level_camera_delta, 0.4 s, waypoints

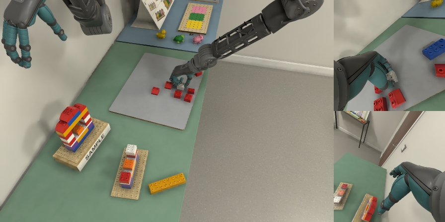R -290 325 466, 0 100 0, -47 0 -88, 96, tips 15 -12 123, 21 106 124, 4 106 125, -13 107 122. L 65 764 808, 0 100 -1, 95 0 -32, 25, tips 15 -26 124, 23 -66 126, 6 -67 125, -10 -40 64. Base. Camera 800, 0 77 64, 100 0 0

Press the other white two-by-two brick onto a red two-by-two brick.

R500500500 L483461462500499500485t505460482i497522492m499520492r500500496 B500500500
